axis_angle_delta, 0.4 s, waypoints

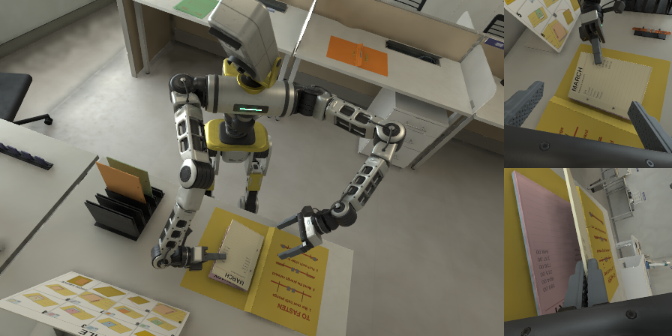R 495 -79 71, -6 95 -32, 14 32 94, 3. L 501 96 236, 11 -73 -68, -93 17 -33, 110. Base. Camera 807 -174 1064, -56 19 -80, 9 98 17

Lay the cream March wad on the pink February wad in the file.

right position: 0.0 0.0 -1.2; rotation: 0.78 0.07 -0.63 0.1; gripper: 0.0
left position: 0.0 -0.1 0.0
base: 0.0 0.0 0.0
